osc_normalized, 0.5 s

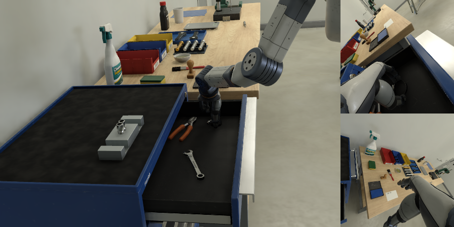R 482 31 434, 0 0 -100, 100 0 0, 96, tips 15 -12 123, 21 106 124, 4 106 125, -13 107 122, -28 104 102. L 417 230 15, 0 0 -100, -78 63 0, 38, tips 15 -17 125, 23 -69 125, 6 -69 125, -10 -40 64, -21 -39 58. Camera -626 1042 625, 79 -47 -40, -55 -83 -10

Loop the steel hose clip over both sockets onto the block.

[0.000, 0.000, 0.000, 0.000, 0.000, 0.000, -1.00, 0.000, 0.000, 0.000, 0.000, 0.000, 0.000, 0.000, 0.000, 0.000, 0.000, 0.000, 0.000, 0.000, 0.000, 0.000, 0.016, 0.016, 0.421, -0.008, 0.001, 0.234, 0.57, 0.005, 0.006, -0.002, 0.003, 0.015, -0.003, 0.000, 0.013, -0.002, 0.001, 0.001, -0.024, 0.004, -0.002, -0.016]
